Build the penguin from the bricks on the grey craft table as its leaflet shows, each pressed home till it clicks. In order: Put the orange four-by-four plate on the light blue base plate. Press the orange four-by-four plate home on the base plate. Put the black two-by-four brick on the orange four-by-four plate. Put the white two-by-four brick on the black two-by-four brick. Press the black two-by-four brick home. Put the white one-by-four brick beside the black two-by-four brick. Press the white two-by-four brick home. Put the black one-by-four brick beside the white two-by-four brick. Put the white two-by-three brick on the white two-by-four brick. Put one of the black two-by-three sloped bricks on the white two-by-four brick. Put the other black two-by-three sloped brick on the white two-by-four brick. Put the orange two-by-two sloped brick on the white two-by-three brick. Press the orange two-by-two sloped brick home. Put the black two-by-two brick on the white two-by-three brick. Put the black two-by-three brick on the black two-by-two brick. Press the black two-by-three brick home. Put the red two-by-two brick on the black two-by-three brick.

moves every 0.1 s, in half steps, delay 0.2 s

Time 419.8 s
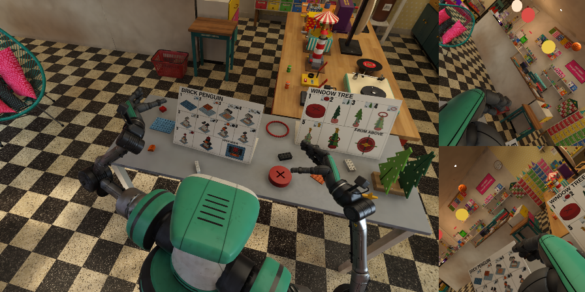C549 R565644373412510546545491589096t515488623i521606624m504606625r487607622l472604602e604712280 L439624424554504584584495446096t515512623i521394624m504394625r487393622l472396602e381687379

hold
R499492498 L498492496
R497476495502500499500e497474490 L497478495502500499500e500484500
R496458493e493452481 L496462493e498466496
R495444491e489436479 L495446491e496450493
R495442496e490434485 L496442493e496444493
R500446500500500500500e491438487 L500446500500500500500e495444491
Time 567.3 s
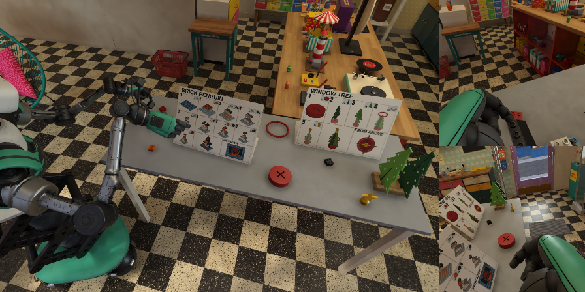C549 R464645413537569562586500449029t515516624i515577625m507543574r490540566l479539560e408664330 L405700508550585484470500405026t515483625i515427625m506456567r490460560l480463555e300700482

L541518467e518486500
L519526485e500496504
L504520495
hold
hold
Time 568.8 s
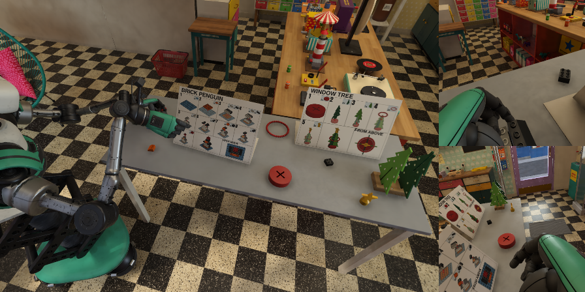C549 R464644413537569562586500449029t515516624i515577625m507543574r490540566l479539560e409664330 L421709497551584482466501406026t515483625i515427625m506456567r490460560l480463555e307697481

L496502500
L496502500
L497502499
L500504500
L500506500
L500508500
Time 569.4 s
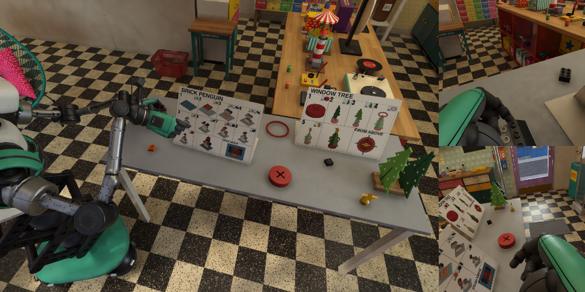C549 R464645413537569562586500449029t515516624i515577625m507543574r490540566l479539560e409664330 L421710497551584482466501406026t515483625i515427625m506457567r490460560l480463555e306698481

L499510498
L500514500
L500518500
L500520500
L500520500
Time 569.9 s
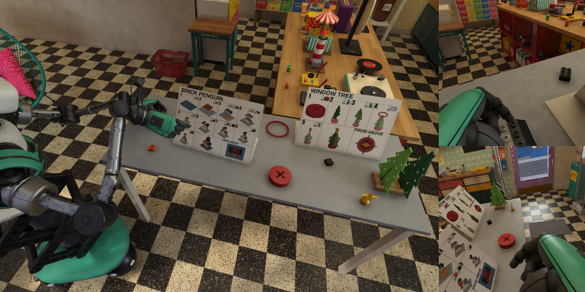C549 R464644412537569562586500449029t515516624i515577625m507543574r490540566l479539560e409664330 L421711497552584482466501406026t516483625i515427625m506456567r490460560l480463555e305698480

hold
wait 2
L500514500t500482497i502518496l499500500
L499508498500500500500t500499500i500500501l500500501
L499506498t500501500i500499500l501500500
L499504498t500502500i500499500l501500500
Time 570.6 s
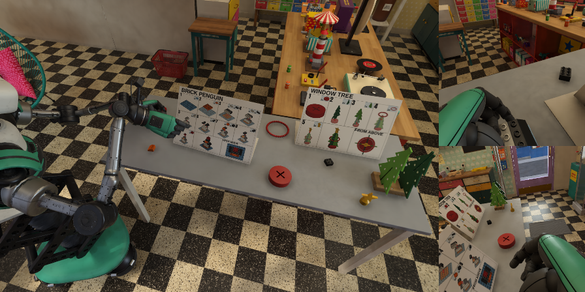C549 R464644412537569562586500449029t515516624i515577625m507543574r490540566l479539560e409664330 L421711497552583482466502406027t517483625i515427625m506456567r490460560l480463555e305699480

L499498498t500502500i500499500
Lt500502500i500498500
Lt499506500i500492500m500500503r500500502l500500501
L499498498t498510500i500488500m500500505r500499503l500499503
Lt498514500i500484500m500500506r500500504
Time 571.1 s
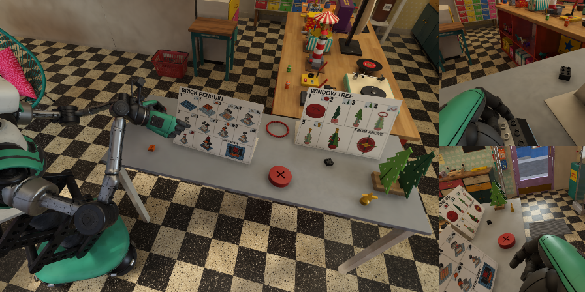C549 R464644412537569562586500449029t515516624i515577625m507543574r490540566l479539560e409664330 L420712496552583482466502406034t517488625i515421626m506457567r490460560l480463556e305699480

L500496500t499516500i500483500r500500503l500499501
L500488500m500500503l500499501
L500480500r500500502
L499472498
L496468500l500499501
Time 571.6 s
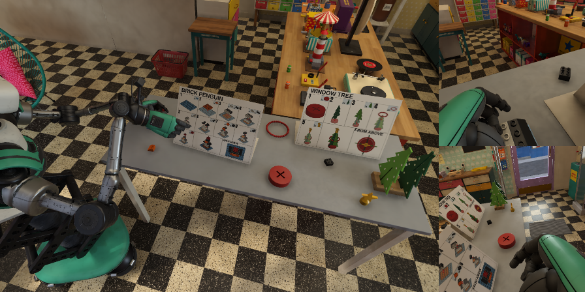C549 R464645413537569562586500449029t515516624i515577625m507543574r490540566l479539560e409664330 L420710496552583483466502406063t515507625i515400625m506457574r491460565l479462558e305698481

L476474506
L453486513499498498500
L423502522497496495500e426524523
L401512527495494491500e400530525
L390518528494494489500
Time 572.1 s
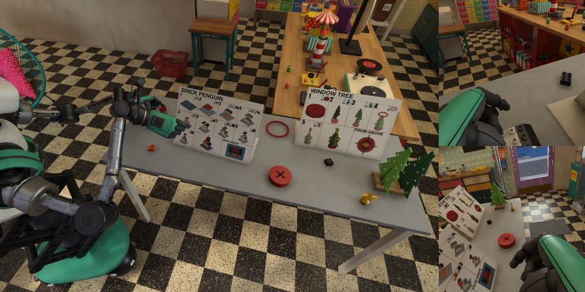C549 R464645412537569562586500449029t515516624i515577625m507543574r490540566l479539560e408664330 L414705498553583483467502406064t515507625i515400625m506457574r491460566l479461560e298700484

L390522528494494489500
L393524529496492488500
L395524528496492488500
L403520526495494491500e383494500
L415518522496496493500e396482500
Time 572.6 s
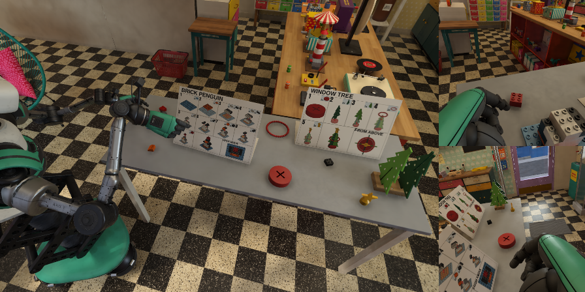C549 R464645413537569562586500449029t515516624i515577625m507543574r490540566l479539560e408664330 L387709505563576484473502404064t515507625i515400625m506457574r491460566l479461560e267706486

L436514515
L456510512499500498500
L479504507499500498500
hold
hold
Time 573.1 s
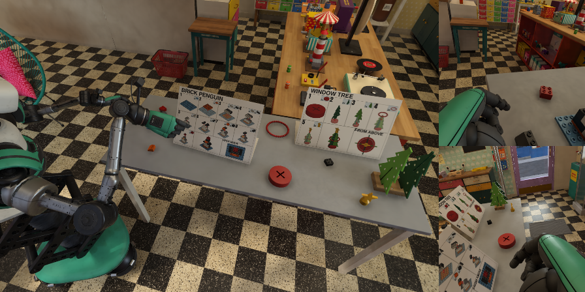C549 R464644412537569562586500449029t515516624i515577625m507543574r490540566l479539560e408664330 L369713510567573484475501403064t515507625i515400625m506457574r491460566l479461560e249703486

L500500500
L502502499t500498500i500503500
L509510495t500496500i500505500
L520522494500498500500i500505500
L528532492t500497500i500505500
L533536490500498500500t500497500i500505500
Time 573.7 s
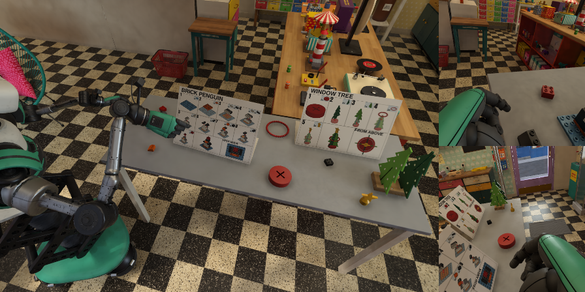C549 R464644413537569562586500449029t515516624i515577625m507543574r490540566l479539560e408664330 L371715509567573484476501403058t515503625i515405625m506457574r491460566l479461560e250704485

L532534488t500496500i500505500
L527530491500498500500i500505500
L518522495t500497500i500505500
L512514496t500497500i500505500
Lt500497500i500505500
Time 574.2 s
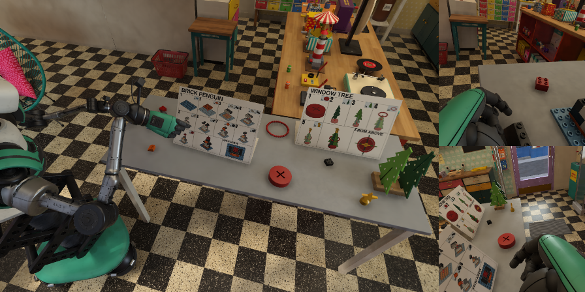C549 R464645413537569562586500449029t515516624i515577625m507543574r490540566l479539560e408664330 L378723507567573485477501403050t515499625i515412625m506457574r491460566l479461560e257709481

L502500499t500497500i500505500
Lt500497500i500505500
Lt500497500i500505500
Lt500497500i500505500
Lt500497500i500505500
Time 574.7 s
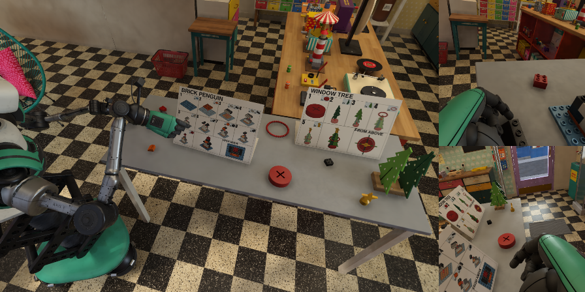C549 R464645413537569562586500449029t515516624i515577625m507543574r490540566l479539560e408664330 L379724507567573485477501403041t515494625i515420625m506457574r491460566l479461560e258710481

Lt500497500i500505500
Lt500497500i500505500
Lt500497500i500505500
Lt500496500i500505500
Lt500495500i500506500
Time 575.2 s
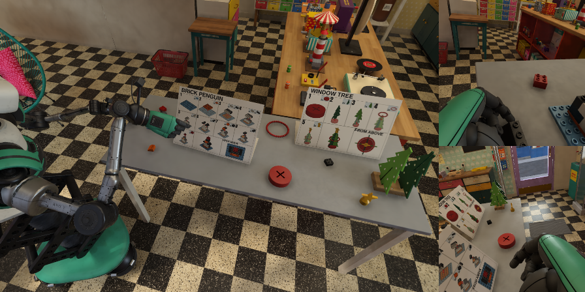C549 R464645413537569562586500449029t515516624i515577625m507543574r490540566l479539560e408664330 L379724507567573485477501403033t515490625i515427626m506457574r491460566l479461560e258710481

Lt500494500i500506499
Lt501481497i502519494m500500497r500500498l500500498
Lt502468493i504530489r500500497
Lt502465491i505531487m500500497l501500497
Lt502463490i506533487m500500497r499500497
Lm500500497r499500497l501500498
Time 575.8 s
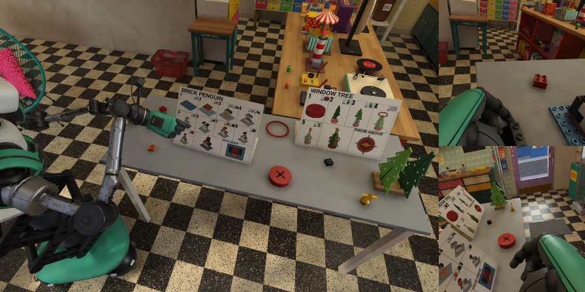C549 R464645413537569562586500449029t515516624i515577625m507543574r490540566l479539560e408664330 L379724507567573485477501403029t515487624i514431625m506457572r491460564l479461558e258710481

Lt504464491i502534486m500500497r500500497l500500498
Lm500500497l502502500
hold
hold
Lt502464490
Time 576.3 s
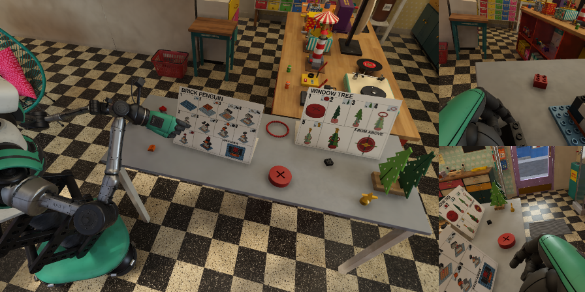C549 R464645413537569562586500449029t515516624i515577625m507543574r490540566l479539560e408664330 L379724507567573485477501403028t515487624i514431625m506457567r490460560l480462555e258710481

hold
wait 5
L502484499
L508466498
L524450494
L541446492502502499500e550492517
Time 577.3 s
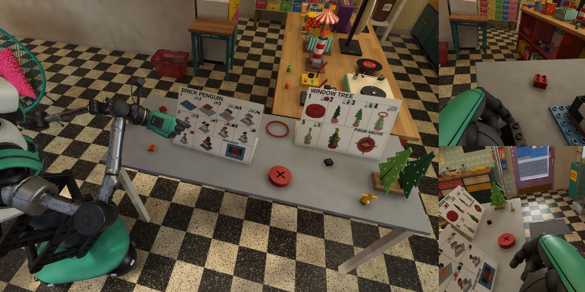C549 R464645413537569562586500449029t515516624i515577625m507543574r490540566l479539560e408664330 L380721507567573485477501403028t515487624i514431625m506457566r491460560l480462556e259710482

L558448490502506499500
L569452489502508499500
L577456487502508499500
L577462487501508497500
L570478488499506498500
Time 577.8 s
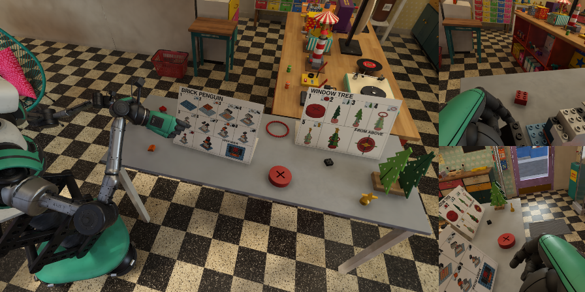C549 R464645413537569562586500449029t515516624i515577625m507543574r490540566l479539560e409664330 L393709504567572483473502404028t515487624i514431625m506457566r491460560l480462556e277707484

L561496491
L537514494502502499500
L514524497
L500520500
hold
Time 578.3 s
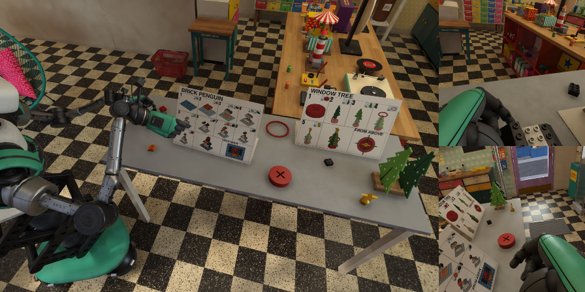C549 R464645413537569562586500449029t515516624i515577625m507543574r490540566l479539560e409664330 L408708502567572481469503405028t515487624i514431625m506457566r491460560l480462556e288706482

hold
hold
L504502498498498496500
L507504496497498495500
hold
L502500499499500498500
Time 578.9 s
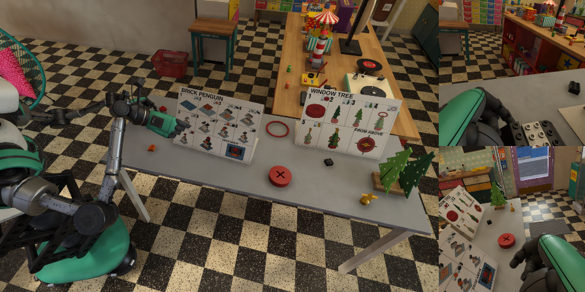C549 R464645413537569562586500449029t515516624i515577625m507543574r490540566l479539560e408664330 L408710502568571480470503405028t515487624i514431625m506457566r491460560l480462556e288707481

hold
hold
L502500499
L505500497500502500500
L504502498
hold
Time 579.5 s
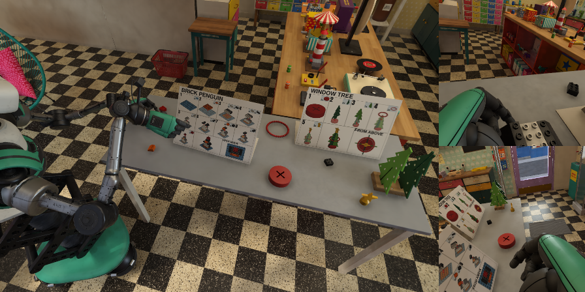C549 R464645413537569562586500449029t515516624i515577625m507543574r490540566l479539560e408664330 L409710501569570480470502405028t515487624i514431625m506457566r491460560l480462556e288707481

L500504500
L500504500
L500508500
L498512501
L499516498
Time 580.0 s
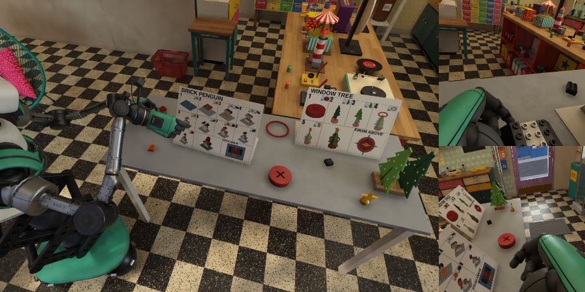C549 R464644413537569562586500449029t515516624i515577625m507543574r490540566l479539560e408664330 L410711501569570479469502405028t515486624i514431625m506457566r491460560l480462556e288707481

L500520500501500502500
L502524499
L502526499e494502501
L500520500
hold
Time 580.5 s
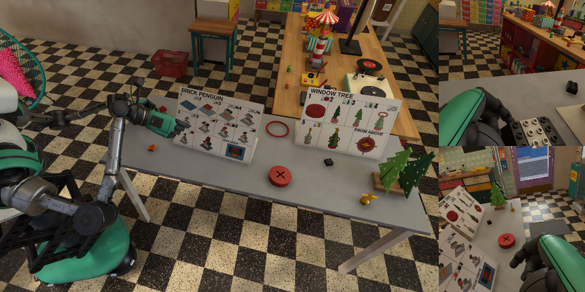C549 R464644412537569562586500449029t515516624i515577625m507543574r490540566l479539560e408664330 L410712501569569480469503405028t517487624i514431625m506457566r491460560l480462556e288708481

hold
L500514500498500501500t499481497i503518495l500501500
L502508499500500500500t499500500i500501500l500500501
L501504497t500501500i500499500l500499500
L500502496t500501500i500499500l500499500
L500496496t500501500i500499500
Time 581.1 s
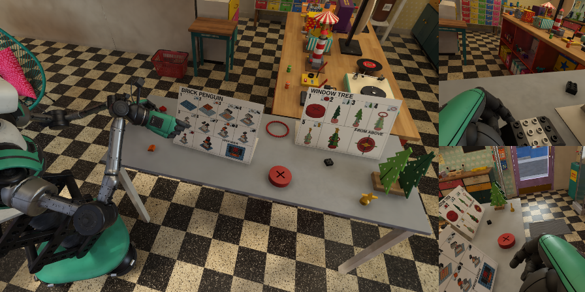C549 R464645412537569562586500449029t515516624i515577625m507543574r490540566l479539560e408664330 L409712501570569480469504405030t518488624i515429625m506457566r491460560l480463556e287708481

L499496494t500502500i500498500
Lt499506500i500489500m500500503r500500502l500500502
L498498496t498509500i500483500m500500505r500499503
Lt498511500i500483500m500500506r500500504
L500496500t498506500r499500503l500500501
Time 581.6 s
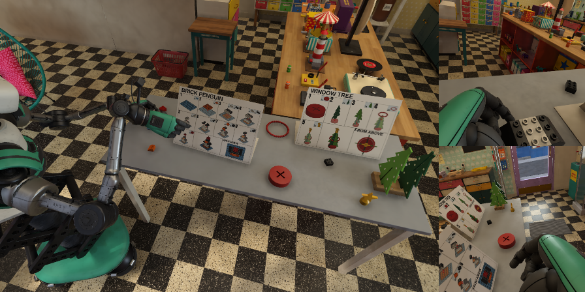C549 R464644412537569562586500449029t515516624i515577625m507543574r490540566l479539560e409664330 L409712500570569480469503405039t517493624i515421626m506457568r491460561l479462557e287708481

L500490500t499501500m500500503l500499501
L500480500r500500502
L500472500l500499501
L498466496r500500501
L495458482
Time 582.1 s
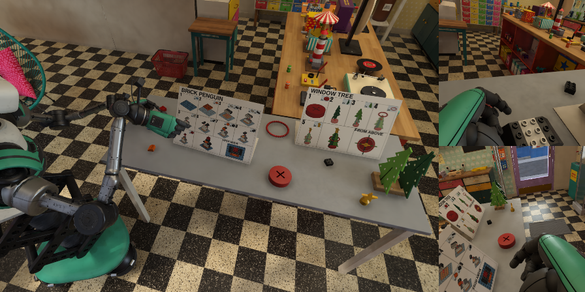C549 R464645413537569562586500449029t515516624i515577625m507543574r490540566l479539560e409664330 L409709500570569480469503405052t515499624i515408626m506457574r490460565l479461559e288707481

L492454463500498500500
L487458432499494503500e517502489
L484468405499492503500e521508480
L481480390499490503500e524514469
L480498389500488504500
